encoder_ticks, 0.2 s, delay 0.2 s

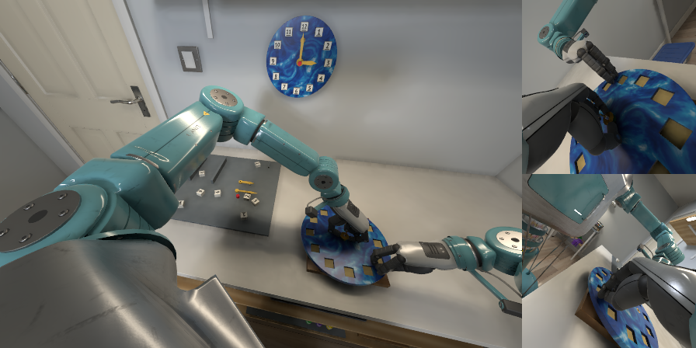R joints 76 15 -72 53 126 -86 -95, 486 -14 46, -24 34 -91, -53 74 41, 0, tips 14 50 120, 23 44 123, 3 51 125. L joints 106 37 -119 101 96 -28 -10, 507 89 31, 0 1 -100, -37 93 1, 8, tips 17 -31 106, 18 -63 108, 7 -44 66. Torso joints 240. Base. Head 47 41. Camera 153 61 503, 52 55 -66, 73 -68 0
2911,2214,1229,2654,3479,1065,971,0,14,50,120,23,44,123,3,51,125,3257,2466,694,3197,3139,1734,1934,8,17,-31,106,18,-63,108,7,-44,66,240,0,0,2048,2582,2514

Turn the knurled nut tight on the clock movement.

2909,2213,1227,2650,3477,1065,969,0,14,48,121,22,46,124,4,48,124,3062,2420,983,2985,3357,1376,1314,0,18,-35,104,19,-56,105,7,-45,62,241,0,0,2048,2581,2514
